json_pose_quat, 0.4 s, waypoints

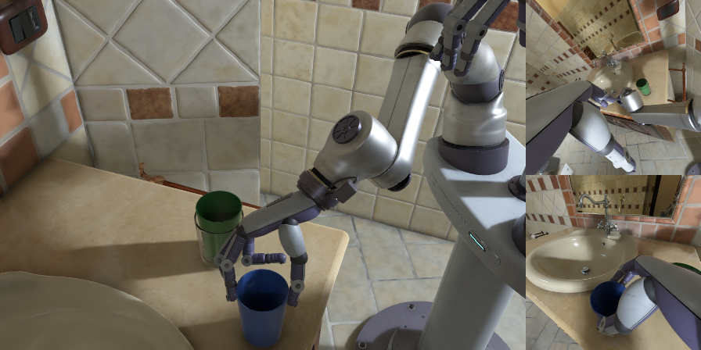R 646 247 988, 22 55 -81, 92 -38 0, 66, tips 17 8 137, 26 91 138, 5 91 138, -11 30 86. L 347 183 1297, 0 0 -100, -99 -14 0, 106, tips 17 12 136, 28 -115 137, 5 -116 138, -18 -116 134. Camera 762 684 1592, -20 -73 -65, -97 25 1
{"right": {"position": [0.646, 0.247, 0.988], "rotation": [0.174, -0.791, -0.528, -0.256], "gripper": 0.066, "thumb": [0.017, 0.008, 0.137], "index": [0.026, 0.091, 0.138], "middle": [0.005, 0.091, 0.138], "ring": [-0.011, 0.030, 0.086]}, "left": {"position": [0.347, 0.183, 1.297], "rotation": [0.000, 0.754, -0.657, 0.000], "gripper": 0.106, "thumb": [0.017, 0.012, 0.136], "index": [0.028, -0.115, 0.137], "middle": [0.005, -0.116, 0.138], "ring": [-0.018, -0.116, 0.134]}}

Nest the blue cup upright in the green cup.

{"right": {"position": [0.648, 0.237, 1.038], "gripper": 0.051, "thumb": [0.017, 0.020, 0.137], "index": [0.025, 0.084, 0.137], "middle": [0.005, 0.086, 0.137], "ring": [-0.011, 0.028, 0.078]}}
